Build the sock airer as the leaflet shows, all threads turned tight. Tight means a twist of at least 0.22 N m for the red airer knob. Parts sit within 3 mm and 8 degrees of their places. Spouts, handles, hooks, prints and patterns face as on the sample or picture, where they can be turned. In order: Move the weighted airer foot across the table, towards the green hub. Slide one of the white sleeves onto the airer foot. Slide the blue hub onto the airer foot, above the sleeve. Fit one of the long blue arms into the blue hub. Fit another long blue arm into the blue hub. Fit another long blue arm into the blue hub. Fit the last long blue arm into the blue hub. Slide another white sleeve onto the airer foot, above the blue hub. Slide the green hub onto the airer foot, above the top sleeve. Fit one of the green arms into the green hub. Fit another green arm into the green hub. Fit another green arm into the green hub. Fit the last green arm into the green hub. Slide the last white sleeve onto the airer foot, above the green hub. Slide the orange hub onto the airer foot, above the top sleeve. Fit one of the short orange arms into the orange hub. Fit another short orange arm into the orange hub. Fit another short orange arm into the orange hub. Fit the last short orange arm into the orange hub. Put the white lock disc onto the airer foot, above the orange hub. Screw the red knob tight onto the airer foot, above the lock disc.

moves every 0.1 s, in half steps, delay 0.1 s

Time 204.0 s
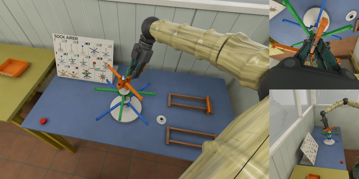C554 R499634370469591474564500424028e570549282

hold
hold
R501498499
R506492503
R507480507
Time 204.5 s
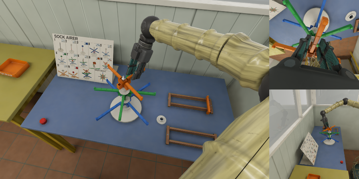C554 R499632371469591474564500424029e570548282

R512460513
R524446516e500482494
R546446511500496500500e507486485
R569456500500492500500e515492478
R588468488500488500500e522494468
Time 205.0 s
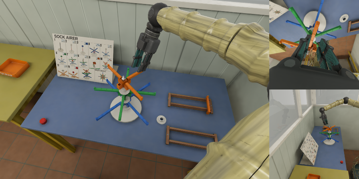C554 R510620373470592473567500425029e571544279

R597484483501484499500e523498467
R594506488501484499500e519506474
R592526495500484497500e515518483
R586546495500484497500e512526492
R584558492500484497500e512528489
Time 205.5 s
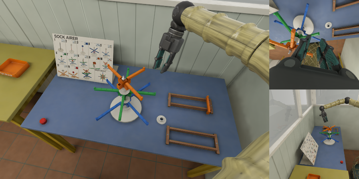C554 R536623370474592470577501436029e577547272

R585562488500484500500e512530489
R584560489501484499500e510528490
R581562489500484497500e507528493
R579560491500484497500e504528499
R582562491501484499500e504528499
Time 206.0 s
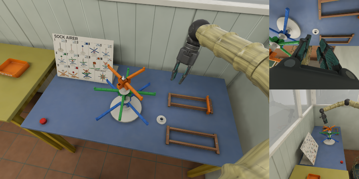C554 R559640367480592467586500448029e579556270

R582560491503484497500e504530499
R582560491503484497500e503530497
R582560491501484499500e500532500
R582560491501484499500
R581560489501484499500
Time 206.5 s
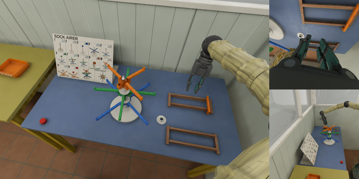C554 R583657365485593465592501462029e579565271

R581558489501484499500
R582560491503484497500
R581560492503484497500e490544515
R579558491502484496500e488550520
R570552492501486499500
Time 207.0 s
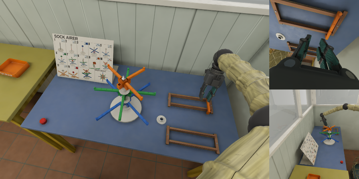C554 R606674362490593464597501476029e576576276

R558544494501488499500
R540530498503492497500
R521516499
R508504500500498497500
hold
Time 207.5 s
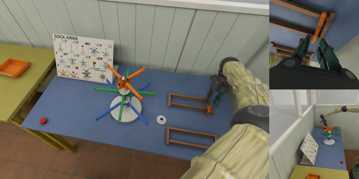C554 R616681361493593465598501482029e573582280

hold
hold
R499512499
R499528499
R497542500
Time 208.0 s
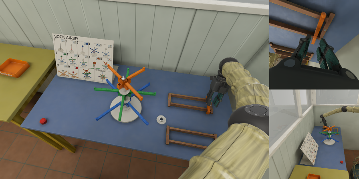C554 R616684361494593464598500482029e572584281

R497546500
R499536499
R499522499
R500508500
hold
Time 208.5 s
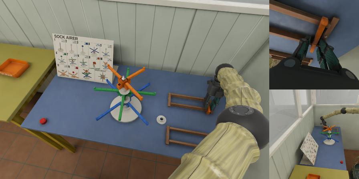C554 R616693361494593464598500482029e569590283

hold
R499498499500500500470
hold
hold
hold
hold
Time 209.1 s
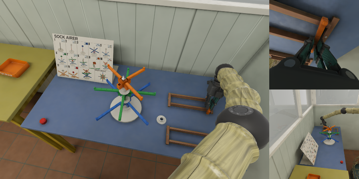C554 R616693361493593464598500482011e569590283

hold
R499488501
R499474501e510486488
R497452500e519470479
R492432497500496500500e526450475
R472418496500486500500e533434463
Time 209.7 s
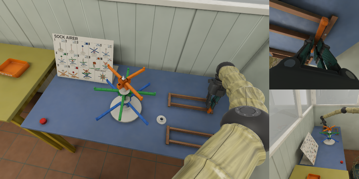C554 R616686361494593465599500483011e573583279

R451416495500476500500
R431426491499466501500
R418438490499460501500
R413444489499458501500e519448465
R410444489499456501500e516460468
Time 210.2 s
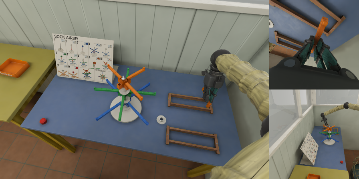C554 R599666359505593465599499512011e581564268

R410446489499456501500e512462472
R408446491499456501500e506460483
R408446491497456503500e502462490
R408446491497456503500e500466492
R408446491499456501500e499466493
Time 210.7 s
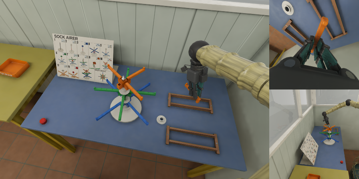C554 R575651356519593470585500552011e583554262

R410446492499456501500e496468498
R408446491499456501500e494468500
R410446492499456501500e494470500
R410446492500456500500e491470505
R408448491499456501500e490468507
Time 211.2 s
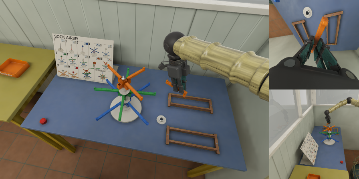C554 R550636353530593480556499583011e582545261

R408448491499456501500e488470508
R408452491499456501500e486472514
R405456491500454500500e481474521
R403460491500454500500e480472522
R401466492499454501500e475472526
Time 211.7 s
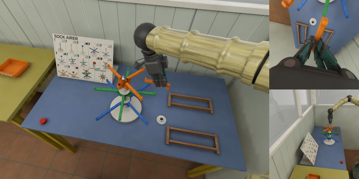C554 R525623350536593495516499599011e578537265

R400470491499454501500e474476530
R400476490500456500500e472482535
R397482490500456500500e469480537
R396490489499454501500e465482542
R397492490499454501500e465486542
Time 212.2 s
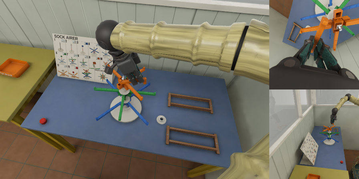C554 R497616348535593510473500596011e569530275

R398498492500456503500e461486543
R405506493501458501500e462494544
R436520508500466500500e472506538
R471534522499474501500e487520524
R498534521500486503500e500522508
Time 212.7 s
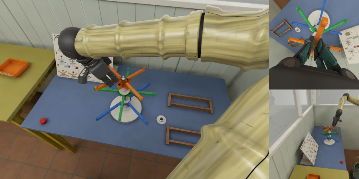C554 R474619348530593522439501579011e561530286

R511522514e506514500
Re506506497
R501500501
hold
hold
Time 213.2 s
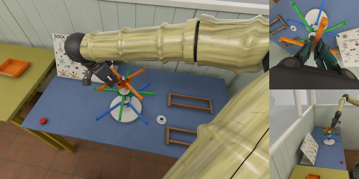C554 R475623350528593524436500577011e562532286

R500500500
hold
R497502500
R499510499
R499516499
